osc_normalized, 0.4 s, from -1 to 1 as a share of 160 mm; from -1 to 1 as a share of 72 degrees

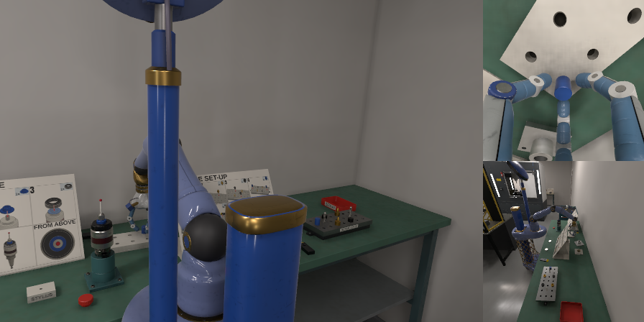R 658 -33 46, 1 0 -100, 99 15 1, 36, tips 0 -25 146, 22 13 147, -22 13 146. Base. Camera -637 361 641, 82 -52 -23, -53 -85 5

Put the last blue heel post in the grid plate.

[0.000, 0.000, 0.000, 0.000, 0.000, 0.000, 0.67, 0.000, 0.045, 0.001, -0.038, -0.026, 0.001, 0.037, -0.021, -0.002, 0.000, 0.000, 0.000]
